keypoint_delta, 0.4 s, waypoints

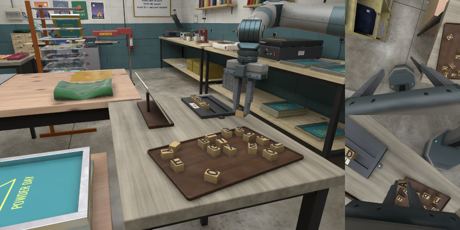R 238 287 808, -2 100 -1, 70 1 -72, 31. L 364 143 316, 0 100 0, -64 0 77, 128. Base. Camera 361, 0 35 94, 100 1 0

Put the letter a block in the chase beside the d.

R454501609502497464472500530 L501500500499499500499499500 B499500500
